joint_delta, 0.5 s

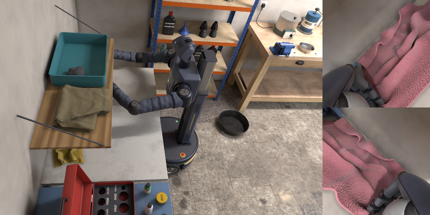R joints 59 28 -37 78 41 -74 14, 709 -213 822, 9 2 -100, 97 21 10, 0, tips 14 37 126, 22 51 126, 4 53 126, -13 47 122, -27 49 110. L joints 84 16 -84 70 52 -62 50, 706 17 821, 9 -2 -100, -98 19 -9, 0, tips 14 -36 125, 19 -51 126, 5 -50 125, -12 -46 122, -28 -49 109. Torso joints 527. Base. Camera 493 1382 2204, -16 -66 -73, -99 10 13

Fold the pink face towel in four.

R415564531665464521575500t503528489i498485494m501493497r500501500l500501500 L485568494675380469635500t503476491i501515495m500504498r500500500l500500500
